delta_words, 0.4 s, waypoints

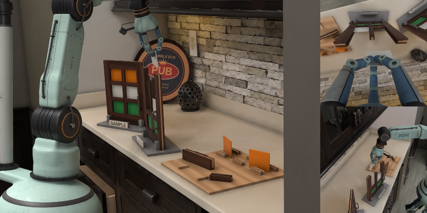R -41 243 2049, 20 97 14, 25 -19 95, 3, tips 0 -8 146, 7 4 147, -10 6 147. Base. Camera 615, -1 22 98, 100 5 0

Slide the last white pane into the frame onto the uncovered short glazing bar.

R left 20 down 2 away 22 tipnear 1 tipleft 9 close 3t500504498i496501499m507493496 B500500500
